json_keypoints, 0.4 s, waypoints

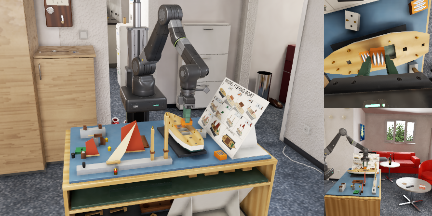R 626 95 149, 0 0 -100, 100 -10 0, 35. Base. Camera 1912 -375 713, -90 24 -35, 25 97 3
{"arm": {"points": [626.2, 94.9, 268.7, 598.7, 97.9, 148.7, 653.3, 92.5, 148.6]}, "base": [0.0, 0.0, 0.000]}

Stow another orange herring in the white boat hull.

{"arm": {"points": [622.5, 83.1, 245.2, 599.9, 81.5, 125.3, 644.7, 84.2, 125.2]}, "base": [0.0, 0.1, 0.000]}
